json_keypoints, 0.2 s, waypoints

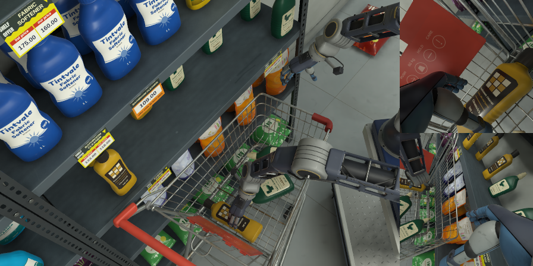R 520 -322 978, 0 0 -100, 100 0 0, 81, tips 13 -10 103, 18 89 104, 3 90 105, -11 90 102. L 772 -7 598, 3 5 -100, -60 -80 -5, 81, tips 12 8 104, 18 -86 105, 3 -86 105, -11 -87 102. Camera 708 463 2085, 12 -49 -87, -99 3 -15
{"right": {"points": [520.0, -321.8, 1098.4, 469.4, -321.7, 978.5, 570.0, -321.7, 978.3], "thumb": [12.5, -10.3, 103.3], "index": [17.8, 89.0, 104.3], "middle": [3.3, 89.6, 105.3], "ring": [-10.6, 89.9, 102.2]}, "left": {"points": [769.1, -12.4, 717.5, 742.2, -47.0, 595.0, 802.7, 33.2, 600.4], "thumb": [12.5, 7.7, 104.1], "index": [17.7, -86.0, 105.3], "middle": [3.4, -86.4, 105.3], "ring": [-10.5, -87.1, 102.1]}}

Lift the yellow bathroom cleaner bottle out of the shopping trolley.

{"right": {"points": [519.8, -321.8, 1098.4, 469.4, -321.8, 978.5, 570.0, -321.7, 978.4]}, "left": {"points": [777.4, -8.0, 692.4, 750.7, -42.8, 569.9, 811.2, 37.5, 575.3], "thumb": [12.6, 8.1, 104.4], "index": [17.8, -87.0, 105.3], "ring": [-10.6, -87.1, 102.1]}}
